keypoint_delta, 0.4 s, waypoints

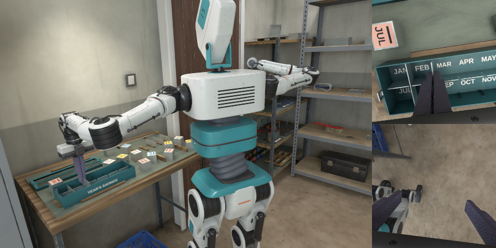R 361 347 1387, 0 100 0, 93 0 37, 128. L -467 496 916, 0 100 -1, 70 0 71, 1. Base. Camera 566, -2 29 96, 100 6 0

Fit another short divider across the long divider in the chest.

R500500500 L500513500497500497503500503
